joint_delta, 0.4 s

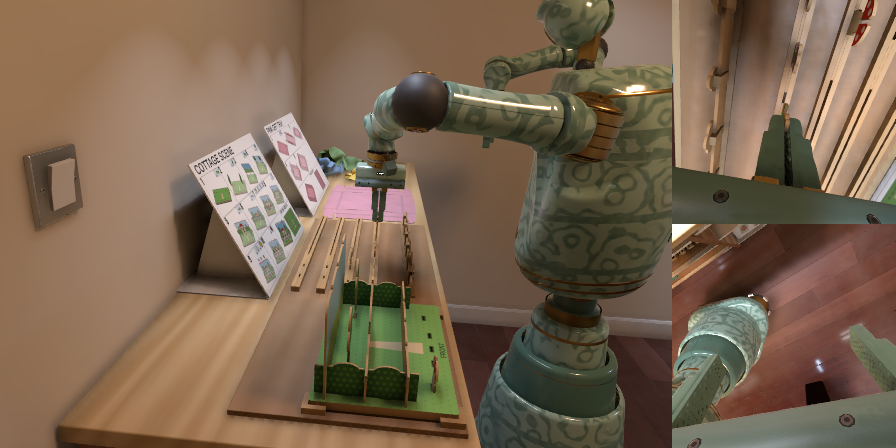R joints 31 120 -19 138 -92 89 -173, 284 -385 231, -1 0 -100, 0 -100 0, 110. L joints 109 39 -110 109 120 -89 20, 459 169 115, 0 0 -100, 96 29 0, 3. Torso joints 318. Base. Camera 143 1210 461, 35 -88 -32, -92 -39 3

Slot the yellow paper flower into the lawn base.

L565618495591550445489497 B500500500
